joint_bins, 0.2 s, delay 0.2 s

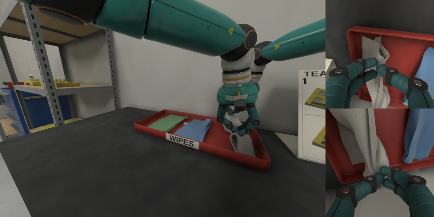R joints 91 46 -81 49 -87 64 140, 697 -267 94, 34 6 -94, 44 87 22, 0, tips 0 -1 143, 12 8 146, -12 11 145. L joints 103 6 -83 52 -86 65 133, 525 -189 87, 17 -25 -95, 42 89 -16, 0, tips 0 4 142, 12 -12 146, -12 -12 146. Torso joints 480. Base. Head 5 15. Camera 201 8 234, 96 8 -26, 9 -100 0

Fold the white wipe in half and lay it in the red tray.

129 127 129 127 129 128 129 0 128 128 128 128 128 128 128 128 128 129 130 129 129 129 131 126 0 128 128 128 128 128 128 128 128 128 128 128 128 128 128 128
